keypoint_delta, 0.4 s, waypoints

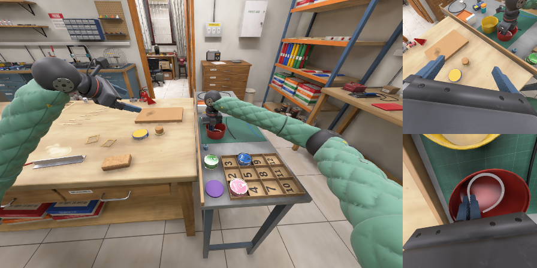R 58 471 650, 0 100 0, 99 0 14, 4. L -284 211 510, 39 60 70, 66 35 -67, 110. Camera 490, 0 60 80, 100 0 0

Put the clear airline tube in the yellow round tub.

R522354482492492556483493555 L500500500
